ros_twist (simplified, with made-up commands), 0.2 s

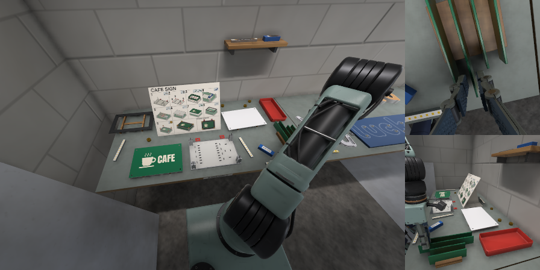R 364 -488 65, 0 1 -100, -1 -100 -1, 18. Base. Head -8 50. Camera -4 124 690, 63 -9 -77, -15 -99 0

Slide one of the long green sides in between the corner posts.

twist: {linear: {x: -0.001, y: 0.000, z: -0.037}, angular: {x: 0.00, y: 0.00, z: 0.00}}
gripper: {position: 0.018}
cmd_vel: {linear: {x: 0.000, y: 0.000}, angular: {z: 0.00}}
head: {pan: 0.00, tilt: 0.00}
